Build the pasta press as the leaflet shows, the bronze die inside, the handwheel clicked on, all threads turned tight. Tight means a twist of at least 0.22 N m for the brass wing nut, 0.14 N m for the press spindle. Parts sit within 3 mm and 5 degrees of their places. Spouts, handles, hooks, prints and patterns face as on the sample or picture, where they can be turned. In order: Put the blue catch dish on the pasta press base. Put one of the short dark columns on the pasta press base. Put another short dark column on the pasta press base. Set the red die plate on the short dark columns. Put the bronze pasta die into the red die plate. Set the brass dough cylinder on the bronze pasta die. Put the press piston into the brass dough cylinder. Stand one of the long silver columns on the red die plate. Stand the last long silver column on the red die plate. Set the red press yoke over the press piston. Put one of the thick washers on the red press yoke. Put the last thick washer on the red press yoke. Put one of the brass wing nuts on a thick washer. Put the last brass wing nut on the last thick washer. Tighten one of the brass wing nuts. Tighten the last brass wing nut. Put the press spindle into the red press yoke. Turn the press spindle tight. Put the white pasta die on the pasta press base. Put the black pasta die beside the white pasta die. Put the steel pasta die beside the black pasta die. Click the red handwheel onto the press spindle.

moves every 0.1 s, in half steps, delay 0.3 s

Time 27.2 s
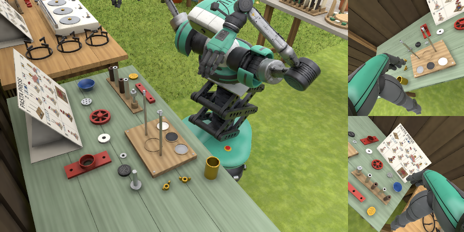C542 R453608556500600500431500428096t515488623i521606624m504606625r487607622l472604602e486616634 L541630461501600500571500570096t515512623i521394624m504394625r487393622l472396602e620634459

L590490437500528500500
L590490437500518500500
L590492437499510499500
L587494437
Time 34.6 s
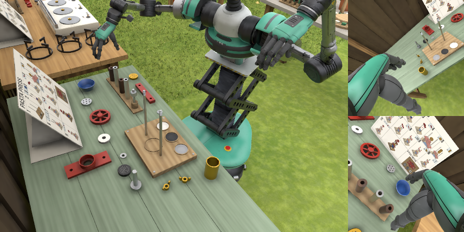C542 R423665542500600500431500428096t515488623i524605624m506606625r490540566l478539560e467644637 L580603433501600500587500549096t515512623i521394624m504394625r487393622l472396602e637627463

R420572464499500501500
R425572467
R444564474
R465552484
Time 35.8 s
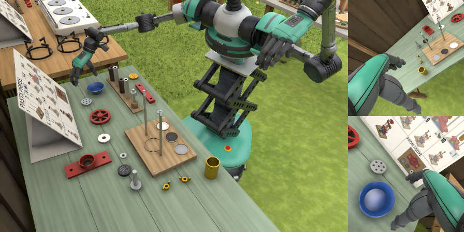C542 R396693530500600500431500428096t515488623i524605624m506606625r490540566l478539560e464657614 L580603433501600500587500549096t515512623i521394624m504394625r487393622l472396602e637627463

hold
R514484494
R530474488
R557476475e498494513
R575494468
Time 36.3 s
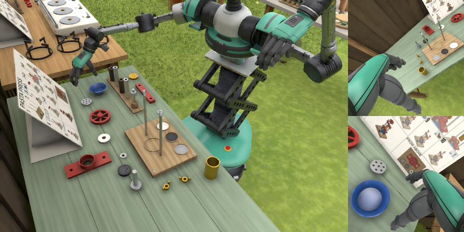C542 R396693530500600500431500428096t515488623i524605624m506606625r490540566l478539560e464657614 L580603433501600500587500549096t515512623i521394624m504394625r487393622l472396602e637627463

R568512472
R543524483
R520520492
hold
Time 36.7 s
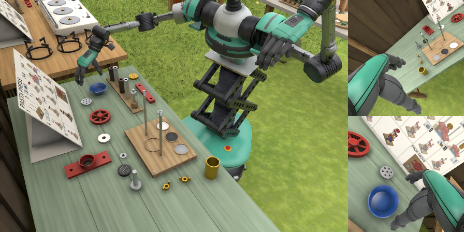C542 R406690526500600500431500428096t515488623i524605624m506606625r490540566l478539560e464656616 L580603433501600500587500549096t515512623i521394624m504394625r487393622l472396602e637627462

hold
hold
R500520500t500501500i500499500m500499500
R500540500t500503501i500494501m500497500
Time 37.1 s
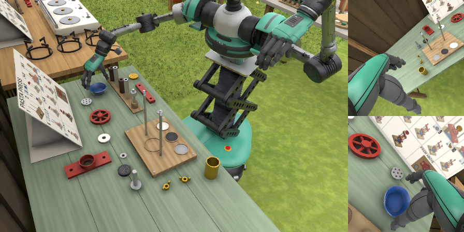C542 R412693523500600500431500428096t515488623i524605624m506606625r490540566l478539560e465658617 L580603433501600500587500549096t515512623i521394624m504394625r487393622l472396602e637627462

R500550500501502499500t500505501i500492501m500495500
R499538501t500508501i500493501m500495500
R499522501500500500500i500495500m500495500
R500508500t500505500i500495500m500495500
Rt500505500i500496500m500495500
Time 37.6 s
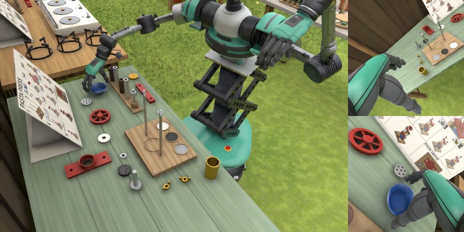C542 R412699523500600500431500428096t515490624i524600625m506604625r490540566l478539560e465660617 L580603433501600500587500549096t515512623i521394624m504394625r487393622l472396602e637627462

Rt500505500i500495500m500495500
Rt500505500i500495500m501495500
Rt500501500m501495500
Ri500501500m500495500
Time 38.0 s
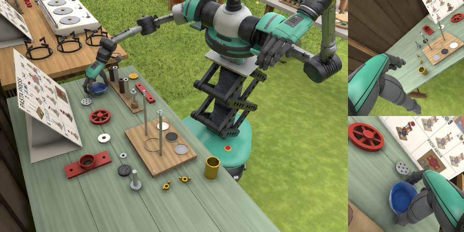C542 R411703523500600500431500428082t515498624i524593625m506597625r490540566l478539560e466661617 L580603433501600500587500549096t515512623i521394624m504394625r487393622l472396602e637627462

Rm500495500
Rm500495500
Rt500507501i500496500m500498500r500500499
Rt500513501i500493501m500496500r500500497l501500498
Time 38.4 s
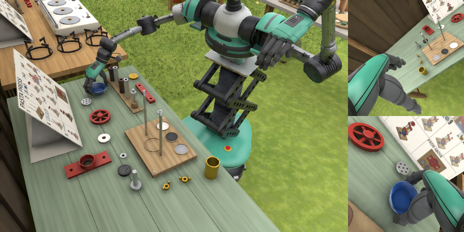C542 R411703523500600500431500428076t515500624i524591625m506591625r490540566l478539560e466661617 L580603433501600500587500549096t515512623i521394624m504394625r487393622l472396602e637627462

Rt500518500i500492500m500494499
Rt500516500m500493499r500500497l501500497
R501486501i499492500r500500497
R501466501m500492499l501500497
R500438500r500500497
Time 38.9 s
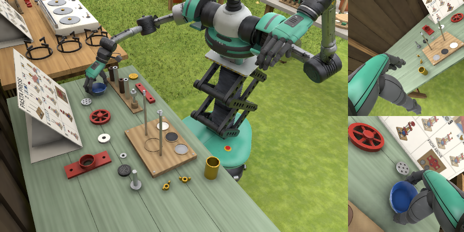C542 R411703523500600500431500428072t515503624i524590625m506590625r490540564l479539558e466661617 L580603433501600500587500549096t515512623i521394624m504394625r487393622l472396602e637627462

R500414500
R500420500r500501497l500500498
R500452500
R500486500
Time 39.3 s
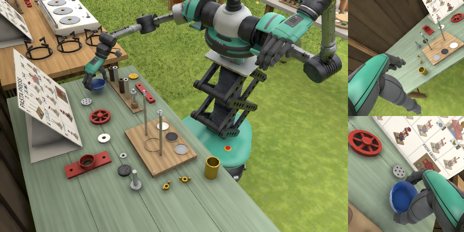C542 R411694523500600500431500428072t515503624i524590625m507590625r490540560l479540555e465659616 L580603433501600500587500549096t515512623i521394624m504394625r487393622l472396602e637627462

Rr500501498l500501498
hold
hold
Rr499501499l500501499
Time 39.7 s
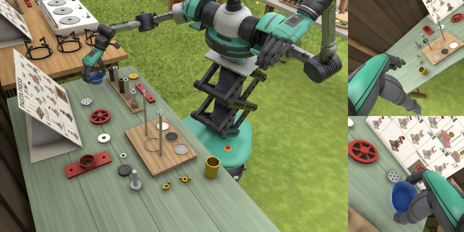C542 R411686523500600500431500428072t515503624i524590625m507590625r490541558l479540553e464656615 L580603433501600500587500549096t515512623i521394624m504394625r487393622l472396602e637627462

B502504498
B506512495
Rr500502499 B511521492
B516530489
B521538486
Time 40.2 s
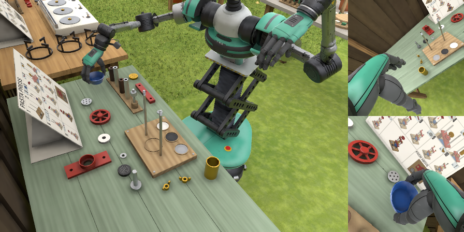C542 R411686523500600500430500428072t515503624i524590625m507590625r490542556l478541551e464656615 L580603433501600499588500548096t515512623i521394624m504394625r487393622l472396602e637627462

B525545482
B528550480
B531555478
B534560476
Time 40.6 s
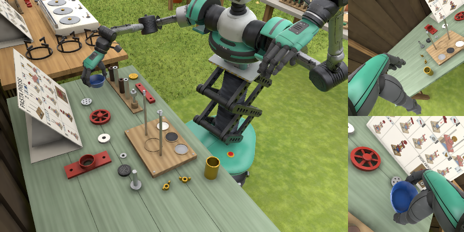C542 R414686515500600500428500431072t515503624i524590625m507590625r490543556l478541551e469656607 L579603419501600500589500545096t515512623i521394624m504394625r487393622l472396602e637627449

B535563475
B536565474
B536565474
B536564474
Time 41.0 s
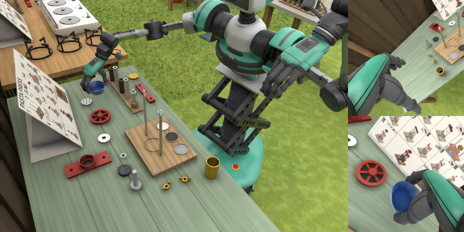C542 R417686501500600500424500435072t515503624i524590625m507590625r490543556l478541551e477656590 L576603395501600500592500540096t515512623i521394624m504394625r487393622l472396602e636627422

B534561476
B533558477
B530554479
B527548481
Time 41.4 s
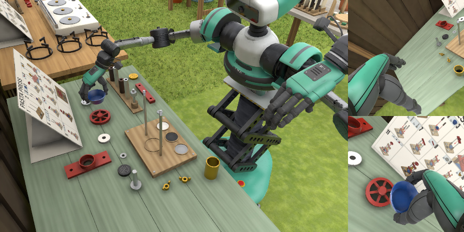C542 R420686485500600500419500441072t515503624i524590625m507590625r490543556l478541551e487656569 L571603367501600500594500533096t515512623i521394624m504394625r487393622l472396602e632627390

B522541484
B519534486
B514526489
B509517493
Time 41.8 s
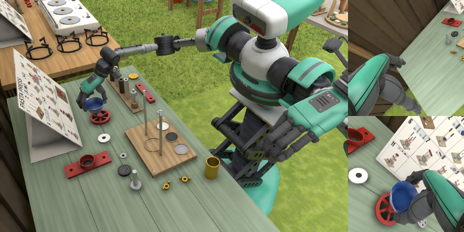C542 R421686471500600500416500446072t515503624i524590625m507590625r490543556l478541551e493656551 L565603344501600500596499527096t515512623i521394624m504394625r487393622l472396602e627627363

B504508497
hold
hold
hold
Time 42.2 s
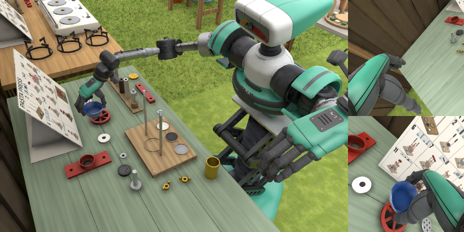C542 R421686465500600500415501448072t515503624i524590625m507590625r490543556l478541551e496656542 L562603334501600500597499525096t515512623i521394624m504394625r487393622l472396602e624627350

hold
hold
hold
hold
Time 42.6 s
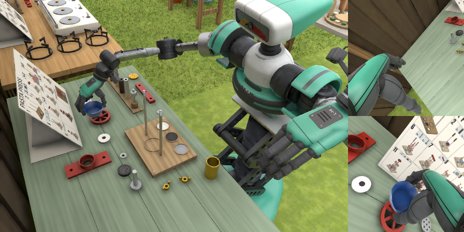C542 R421686466500600500414500448072t515503624i524590625m507590625r490543556l478541551e496656541 L562603335501600500597500525096t515512623i521394624m504394625r487393622l472396602e624627349

R506486480
R513474456
R523468427
R526470410
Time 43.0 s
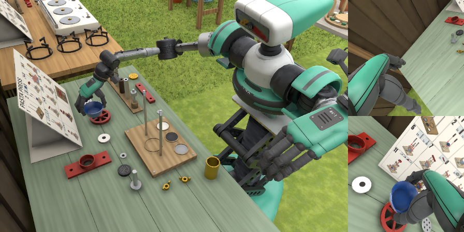C542 R422686465500600500414500448072t515503624i524590625m507590625r490543556l478541551e496656541 L562603335501600500597500525096t515512623i521394624m504394625r487393622l472396602e624627349

R532472398t501514501
R535474396
R539476397
R540476399
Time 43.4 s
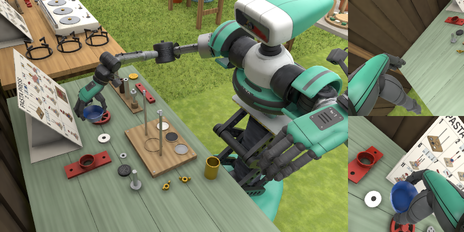C542 R426680450500600500415500448072t515503624i524590625m507590625r490543556l478541551e493656532 L562603335501600500597500525096t515512623i521394624m504394625r487393622l472396602e624627349

R546476401e496484425
R553478406e501482429
R569480419
R584486437
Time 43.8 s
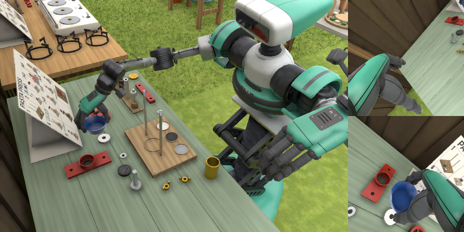C542 R433676429501600500414501448073t515502625i524590625m507590625r490543556l478541551e491655516 L562603335501600500597500525096t515512623i521394624m504394625r487393622l472396602e624627349

R596498470
R602512504500502500500
R600526531
R597534542e505534551
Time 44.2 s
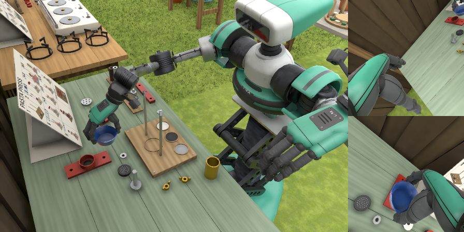C542 R448672414500600500414500448073t515502625i524590625m507590625r490543556l478541551e492653504 L562603335501600500597500525096t515512623i521394624m504394625r487393622l472396602e624627349

R594542547e507532555
R590548549e509532555
R583554550
R572556553
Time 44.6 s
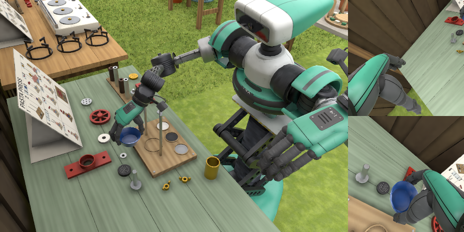C542 R468678419500600500414500449073t515502625i524590625m507590625r490543556l478541551e493660510 L562603335501600500597500525096t515512623i521394624m504394625r487393622l472396602e624627349

R548552546
R524542536
R505524520
R500510508
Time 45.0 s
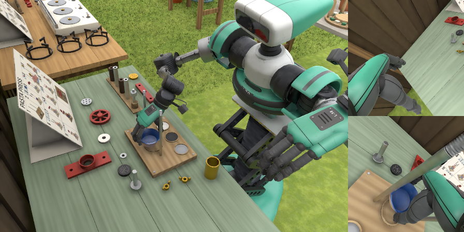C542 R484689429500600500414500449073t515502625i524590625m507590625r490543556l478541551e496666521 L562603335501600500597500525096t515512623i521394624m504394625r487393622l472396602e624627349

hold
hold
hold
R501502501
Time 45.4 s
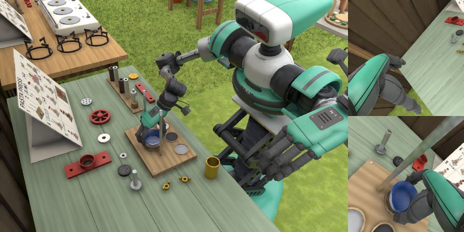C542 R485693433500600500414500449073t515502625i524590625m507590625r490543556l478541551e497668527 L562603335501600500597500525096t515512623i521394624m504394625r487393622l472396602e624627349

R503508500501500501500
R503510500
R501508499
R500508500
R500508500
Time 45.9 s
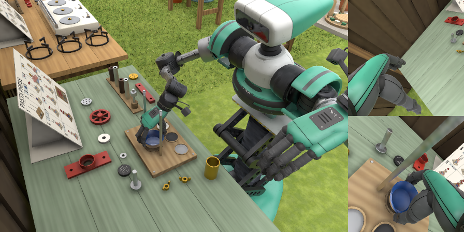C542 R486694433500600501414500449073t515502625i524590625m507590625r490543556l478541551e498669527 L562603335501600500597500525096t515512623i521394624m504394625r487393622l472396602e624627349

R499508501
R500508500
hold
R501502501
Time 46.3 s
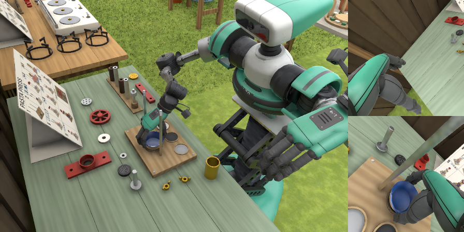C542 R486696432500600501414500449073t515502625i524590625m507590625r490543556l478541551e498669527 L562603335501600500597500525096t515512623i521394624m504394625r487393622l472396602e624627349

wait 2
R500498500
hold
R500500500
R500502500t500507500i500496500m500496500
R500502500500502500500t500499500i500499500m500499500
R500500500500504500500i500501500m500501500
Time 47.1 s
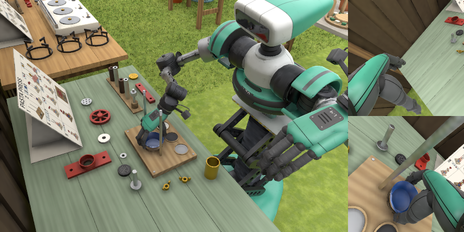C542 R486697432500600501414500449073t515502625i524590625m507590625r490543556l478541551e498670527 L562603335501600500597500525096t515512623i521394624m504394625r487393622l472396602e624627349

Rt500499500i500502500m500502500
Rt500499500i500503500m500503500
Rt500498500i500503500m500503500
Rt500492500i500509500m500509500r500498504l500500502
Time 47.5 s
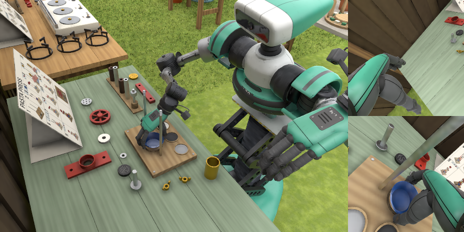C542 R486698432500600501413500450076t515500624i524591625m507591625r490543556l478541551e498670527 L562603335501600500597500525096t515512623i521394624m504394625r487393622l472396602e624627349

Rt500491499m500511500l500499503
Ri500507500r500498507l501498506
Ri500504500r500500504
Rt500499500r500500504l500500503
R501494501r500500502l500500502
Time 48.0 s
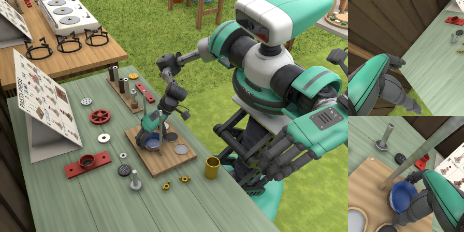C542 R486698432500600501413500450092t515493624i524600625m507600625r490542558l478541553e498670527 L562603335501600500597500525096t515512623i521394624m504394625r487393622l472396602e624627349

R501474501r500500502
R499448499t500507501i500497500m500496500r500499503l501499502
R490420493t500512501i500491500m500490500r500499502e482468476
R476406487t500513500i500490500m500488500e476460467
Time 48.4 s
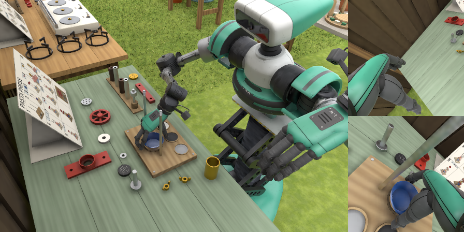C542 R486697432500600501413500450096t515490624i524604625m507604625r490541564l478540557e498670527 L562603335501600500597500525096t515512623i521394624m504394625r487393622l472396602e624627349

R455404480t500510500i500493499m500488500e476456462
R435414474499504499500t500510499i500492499m500488500
R417424472494512497500t500513500i500489500m500488500
R408436475490518496500t500512500i500488500m500488500
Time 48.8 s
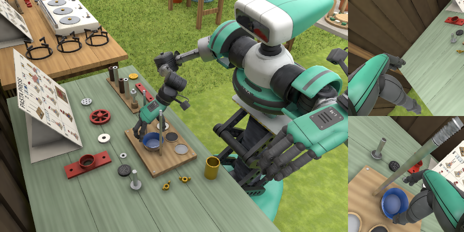C542 R483683431500600501413500450079t515501625i524594626m507595625r490540566l479539559e495665523 L562603335500600500597500525096t515512623i521394624m504394625r487393622l472396602e624627349

R400446484486522494500t500504500i500489500m500495500
R395452493484526496500t500502500i500495500m500495500
R391460509482528496500t500498500i500499500m500499500
R394464526480530497500t500504500i500499500m500497500r500500499
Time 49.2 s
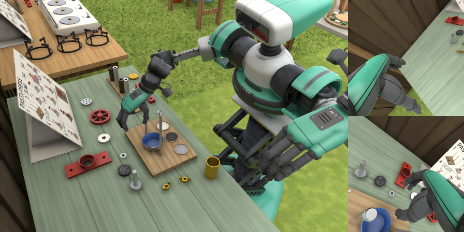C542 R468668426502600498410501456052t515514624i524583626m507581625r490540566l479539559e492657514 L562603335501600500597500525096t515512623i521394624m504394625r487393622l472396602e624627349

R399472549480532497500t500502500i500498500r500500501e496484527
R409474570479534498500t500503500r500500499
R421478586479536498500t500499500i500499500r500500501
R436484594479534498500t500501500
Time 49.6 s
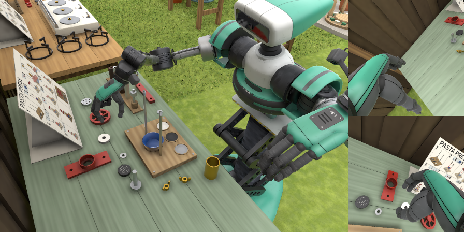C542 R447659427505599485404501474046t515516624i524578625m507577625r490540566l479539559e490653512 L562603335501600500597500525096t515512623i521394624m504394625r487393622l472396602e624627349

R447486597479534501500
R458488600480534503500t500501500
R467490603480534503500
R475492606479534504500e522508585
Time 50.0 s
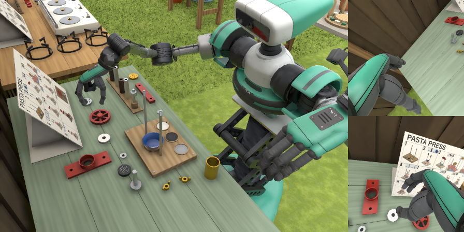C542 R431654442501595470400501497043t515518624i524576625m507575625r490540566l479539559e490652521 L562603335501600500597500525096t515512623i521394624m504394625r487393622l472396602e624627349

R484494606480534505500e529504589
R491494607480534505500
R499494607479534507500
R506496609480534508500
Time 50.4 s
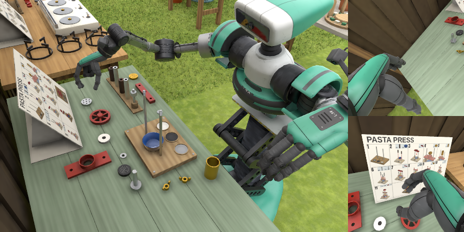C542 R423652462491590457402500521042t515518624i524576625m507575625r490540567l479539559e494655537 L562603335500600500597500525096t515512623i521394624m504394625r487393622l472396602e624627349

R515496606483534508500
R522498599484530507500
R526500578487524507500e563452581
R526502558490518507500e551492549
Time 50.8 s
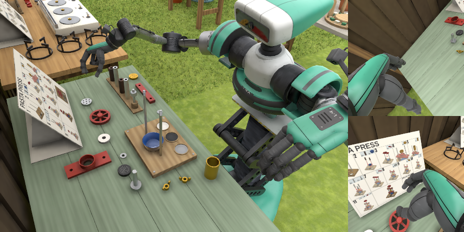C542 R422651483475582449410499544042t515518624i524576625m507575625r490540567l479539559e503654556 L562603335501600500597500525096t515512623i521394624m504394625r487393622l472396602e624627349

R525506548493516507500e537546517
R525510554493518504500e534586497
R536520565490522507500e550612488
R552534581487528510500
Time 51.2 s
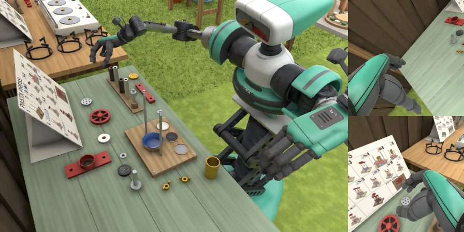C542 R426650499461575447419499558042t515518624i524576626m507575625r490540567l479539559e515648572 L562603335500600500597500525096t515512623i521394624m504394625r487393622l472396602e624626349

R560562581489530511500
R557582567490530513500
R545600543491528511500e615580480
R532606524491524511500e605558478
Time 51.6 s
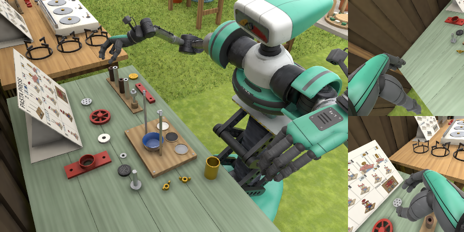C542 R433653511449568448428499570042t515518624i524576626m507575625r490540567l479539559e526668571 L561603335501600500597499525096t515512623i521394624m504394625r487393622l472396602e624627349

R518594510494518508500e578540479
R510574504494514506500e551528481
R503542500497508503500e524514487
R501518499
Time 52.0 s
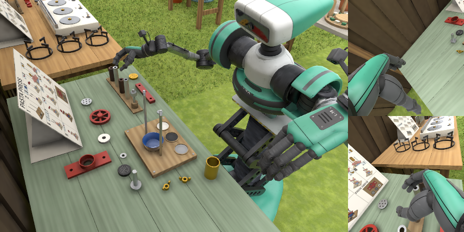C542 R442670522434560454443499582042t515518624i524576626m507575625r490540567l479539559e548685567 L562603335500600500597500525096t515512623i521394624m504394625r487393622l472396602e624627349

hold
hold
hold
hold
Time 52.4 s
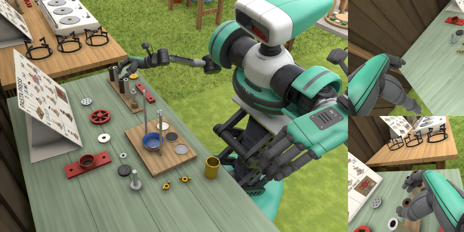C542 R443680522429556457448499585042t515518624i524576625m507575625r490540567l479539559e555689564 L562603335501600500597500525096t515512623i521394624m504394625r487393622l472396602e624627349

R497520503t500502500i500497500m500498500
R494540503t500504500i500498500r500500499
R497550503t500508499i500496499m500496499r500500497l500501498
R499542501t500504500i500496500m500496500r500500499l500501500
R500524500t500504500i500495500m500495500r500500501l500500501
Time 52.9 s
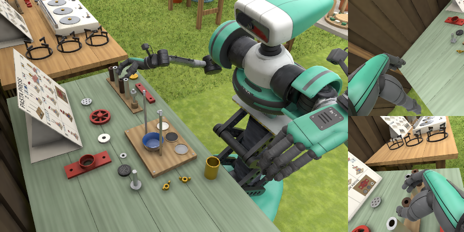C542 R443683523430557457448499585040t515519624i524574625m507574625r490540567l479539559e556689564 L562603335501600500597500525096t515512623i521394624m504394625r487393622l472396602e624627349

R500508500501500499500t500503500
Rt500504500i500495500m500495500r500500501
Rt500504500i500495500m500495500
Rt500504500i500495500
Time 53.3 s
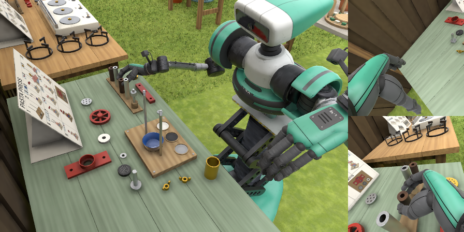C542 R442690523430557457448499585029t515525624i524569625m506569625r490540566l479539559e559691562 L562603335501600500597500525096t515512623i521394624m504394625r487393622l472396602e624627349

Rt500499500i500495500m500501500
Rt500503499i500499499m500499499
Rt500509498i499497499m500496499r500500498l500500498
Rt501514496i499496498m499493498r500500497l501500497
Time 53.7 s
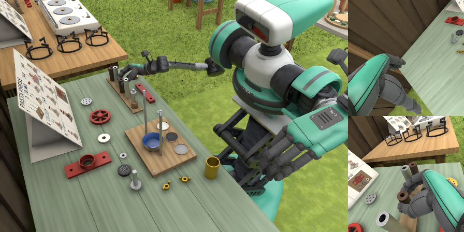C542 R442690523430557458448499585023t515527625i524565626m507566626r490540566l479539560e559691562 L562603335501600500597500525096t515512623i521394624m504394625r487393622l472396602e624627349

hold
Ri499495499r500500497l501501497
Rm500493498r500500497
Rm500493497l501500498
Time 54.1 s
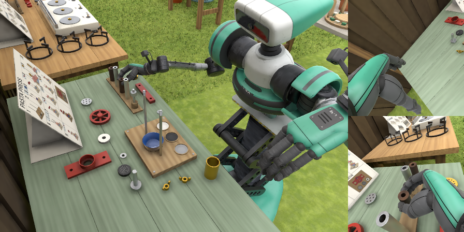C542 R442690523430557458448499585020t515529624i523564625m506565625r490540564l479539558e559691562 L562603335501600500597500525096t515512623i521394624m504394625r487393622l472396602e624627349

R500488500t501511497i499494498m500492497r500500497l500500498e494494506
R500466500t501512497l500500498e484492510
R499442496500496500500r500500497l500500498e473488513
R496426487500490500500r500501497l500501498e460484514
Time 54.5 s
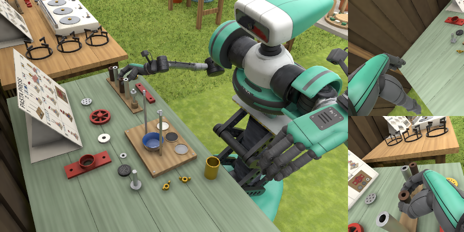C542 R442690523430557458448499585020t515530624i523564625m506565625r490540561l479540555e559691562 L562603335501600500597500525096t515512623i521394624m504394625r487393622l472396602e624627349

R490420470500482500500e449476517
R485432448499470499500e440472516
R481444429499462499500i500495499r499501499l500501499e438468514
R481450421501460499500
